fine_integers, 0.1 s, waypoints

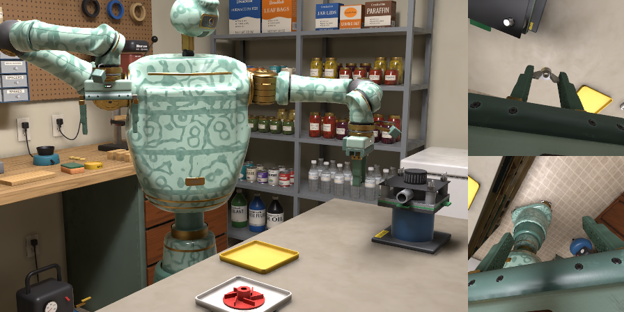R 362 -242 332, 0 0 -100, 0 -100 0, 110. L 438 399 183, -2 0 -100, 76 -65 -1, 39. Base. Camera 1692 -227 493, -96 22 -18, 22 98 0
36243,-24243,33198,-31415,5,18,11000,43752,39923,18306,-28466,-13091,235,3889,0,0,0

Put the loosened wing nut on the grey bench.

36247,-24172,33221,-31414,5,7,11000,43740,37489,12961,-28661,-12891,238,3262,13,7,3
